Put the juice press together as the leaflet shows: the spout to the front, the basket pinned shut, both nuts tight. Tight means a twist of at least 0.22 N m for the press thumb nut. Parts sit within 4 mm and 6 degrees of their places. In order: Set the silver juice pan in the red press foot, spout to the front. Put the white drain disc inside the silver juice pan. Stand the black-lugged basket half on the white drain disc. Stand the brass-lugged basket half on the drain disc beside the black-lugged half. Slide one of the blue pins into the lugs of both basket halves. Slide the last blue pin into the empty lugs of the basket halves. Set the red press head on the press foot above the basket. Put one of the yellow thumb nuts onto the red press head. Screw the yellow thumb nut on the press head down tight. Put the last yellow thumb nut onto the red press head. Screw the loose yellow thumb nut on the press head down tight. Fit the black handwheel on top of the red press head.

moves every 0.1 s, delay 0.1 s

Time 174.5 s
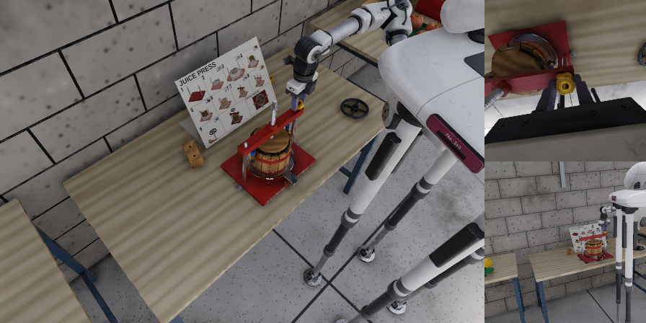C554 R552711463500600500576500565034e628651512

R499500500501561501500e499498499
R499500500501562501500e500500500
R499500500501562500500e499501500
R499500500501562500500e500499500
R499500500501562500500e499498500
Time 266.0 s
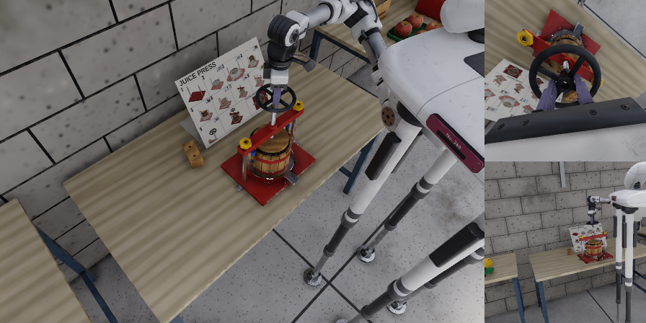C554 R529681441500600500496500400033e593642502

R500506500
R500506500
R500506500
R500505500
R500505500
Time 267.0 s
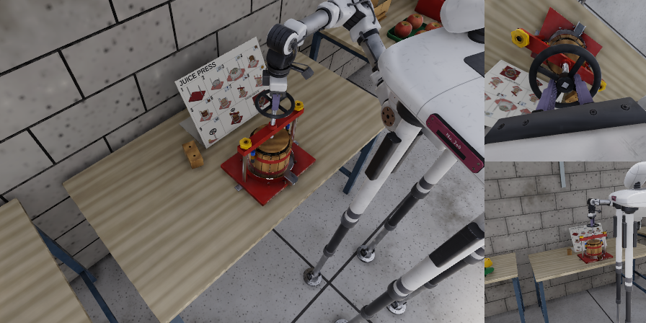C554 R529688441500600500496500400033e593645503

R500502500
hold
hold
R500500500
hold
hold
hold
R500500500500500500519
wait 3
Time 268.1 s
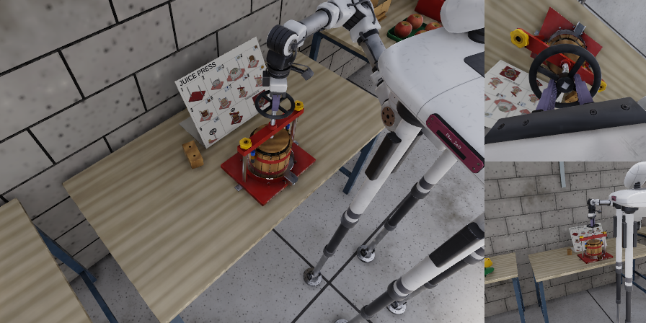C554 R529688441500600500496500400034e593645503

hold
hold
hold
R500497500
R500492500
R501484500
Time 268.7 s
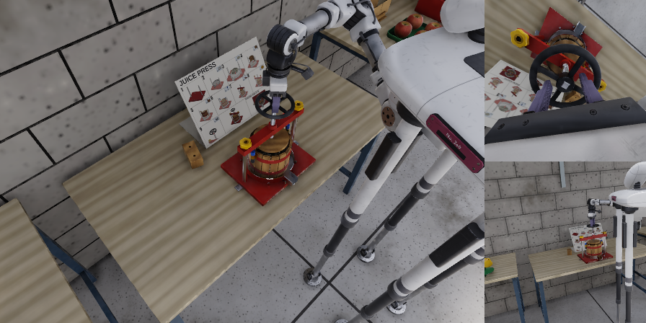C554 R529687441500600500496500400052e593645503

R503478499
R511473498
R521470497
R535471495
R544473493
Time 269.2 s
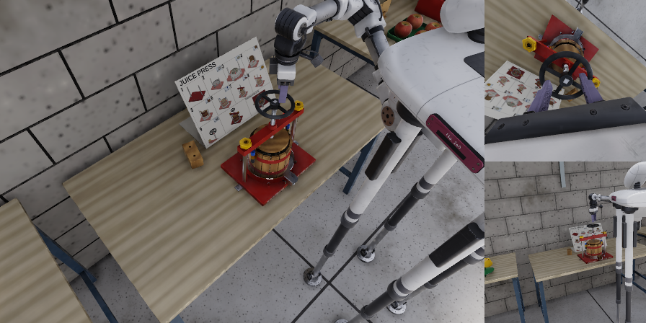C554 R537673440499600500496500400052e599638502

R546478492
R542482493e522496504
R531488495
R519493497
R509497499
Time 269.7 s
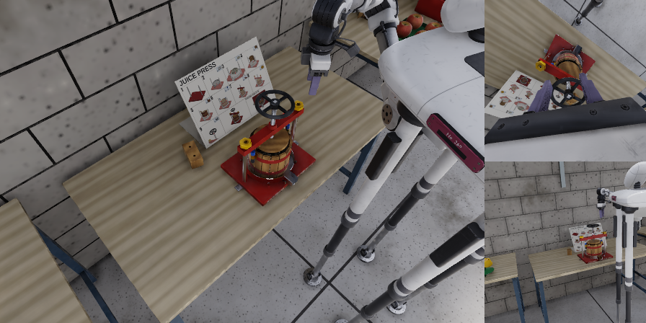C554 R555665437499600500496500400052e608636504

hold
hold
hold
hold
hold
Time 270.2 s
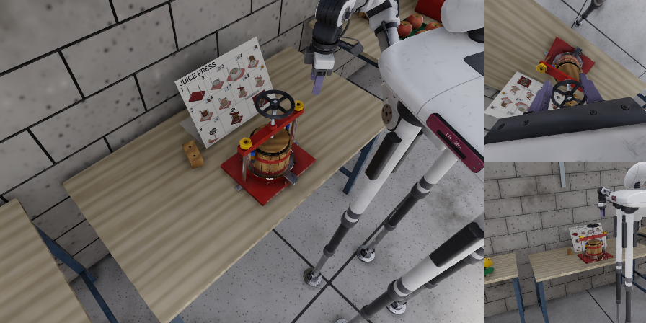C554 R556665437500600500496500400052e610636504

hold
hold
hold
hold
hold
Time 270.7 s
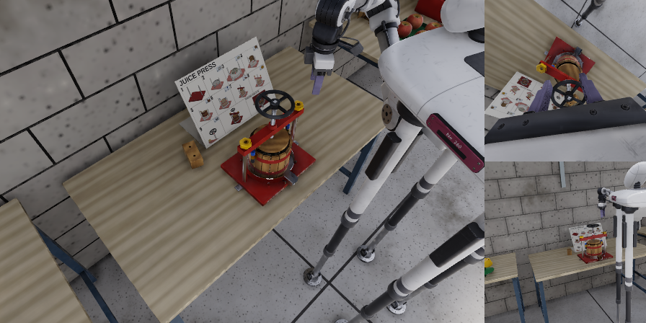C554 R556665437500600500496500400052e610636504

done
